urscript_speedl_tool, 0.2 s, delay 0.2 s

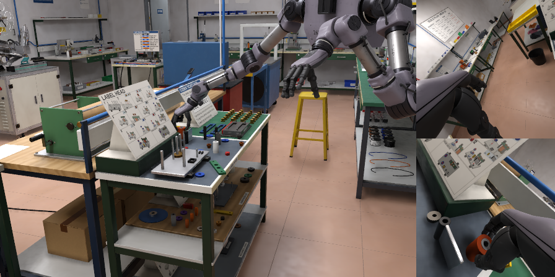R -154 565 1993, -3 100 -1, -98 -3 -19, 41, tips 15 19 124, 23 75 125, 5 76 125, -11 40 66, -27 38 59. L 281 228 1158, -3 98 -21, 90 12 41, 96, tips 15 12 123, 26 -105 124, 5 -106 125, -16 -106 122, -40 -102 103. Base. Camera 1424, -1 30 95, 100 2 0

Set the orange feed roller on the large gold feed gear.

speedl(in_tool([0.000, 0.000, 0.000, 0.00, 0.00, 0.00]), a=5) # right
rq_move(198) # right
set_thumb([-0.002, 0.006, -0.002]) # right
set_index([-0.001, -0.007, -0.001]) # right
set_middle([0.000, 0.000, 0.000]) # right
set_ring([0.000, 0.000, -0.006]) # right
set_little([0.000, 0.000, -0.008]) # right
speedl(in_tool([0.000, 0.000, 0.000, 0.00, 0.00, 0.00]), a=5) # left
rq_move(0) # left
set_thumb([0.000, 0.000, 0.000]) # left
set_index([0.000, 0.000, 0.000]) # left
set_middle([0.000, 0.000, 0.000]) # left
set_ring([0.000, 0.000, 0.000]) # left
set_little([0.000, 0.000, 0.000]) # left
set_base([0.000, 0.000, 0.00])
